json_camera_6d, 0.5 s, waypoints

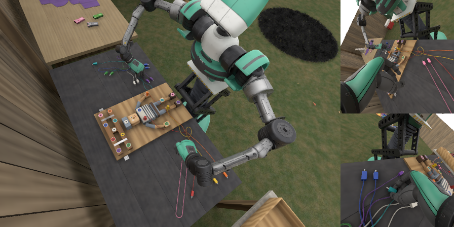R -213 -280 1166, -10 41 91, 93 36 -7, 2, tips 21 35 125, 21 59 126, 5 44 116, -9 32 67, -20 35 61. L 51 176 718, -32 44 84, 4 89 -46, 9, tips 21 -30 124, 21 -63 125, 5 -44 116, -9 -33 67, -20 -34 60. Base. Camera 928, 12 -46 -88
{"right": {"position": [-0.213, -0.280, 1.166], "rotation": [0.356, -0.835, 0.418, 0.929, 0.363, -0.066], "gripper": 0.002, "thumb": [0.021, 0.035, 0.125], "index": [0.021, 0.059, 0.126], "middle": [0.005, 0.044, 0.116], "ring": [-0.009, 0.032, 0.067], "little": [-0.020, 0.035, 0.061]}, "left": {"position": [0.051, 0.176, 0.718], "rotation": [0.947, 0.114, 0.301, 0.037, 0.889, -0.456], "gripper": 0.009, "thumb": [0.021, -0.030, 0.124], "index": [0.021, -0.063, 0.125], "middle": [0.005, -0.044, 0.116], "ring": [-0.009, -0.033, 0.067], "little": [-0.020, -0.034, 0.060]}, "base": [0.000, 0.000, 0.000]}

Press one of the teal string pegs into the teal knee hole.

{"right": {"position": [-0.213, -0.280, 1.167], "rotation": [0.356, -0.836, 0.418, 0.929, 0.363, -0.066], "gripper": 0.000, "thumb": [0.023, 0.043, 0.123], "index": [0.021, 0.052, 0.124], "middle": [0.005, 0.044, 0.116], "ring": [-0.010, 0.032, 0.067], "little": [-0.019, 0.034, 0.061]}, "left": {"position": [0.051, 0.176, 0.718], "rotation": [0.947, 0.114, 0.301, 0.037, 0.889, -0.456], "gripper": 0.009, "thumb": [0.022, -0.030, 0.124], "index": [0.021, -0.063, 0.125], "middle": [0.005, -0.044, 0.116], "ring": [-0.009, -0.033, 0.068], "little": [-0.019, -0.035, 0.060]}, "base": [0.000, 0.000, 0.000]}
